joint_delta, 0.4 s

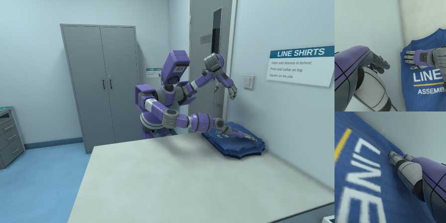R joints 112 3 -92 67 64 -32 20, 614 198 808, 15 21 -96, 56 79 26, 30, tips 55 104 74, 27 143 97, 7 154 101, -18 145 97. L joints 163 23 -99 84 94 -115 57, 505 143 1133, -35 37 -86, -92 -30 24, 96, tips 15 12 123, 21 -106 124, 4 -106 126, -12 -107 121. Torso joints 313. Base. Camera 1126 -680 1334, -80 52 -30, 55 83 -2

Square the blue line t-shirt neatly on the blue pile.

R501491501470532493468497t501500500i499498502m494495506r500500500 L499499500498499500499500t500500500i500501500m500500500r500500501 B500500500
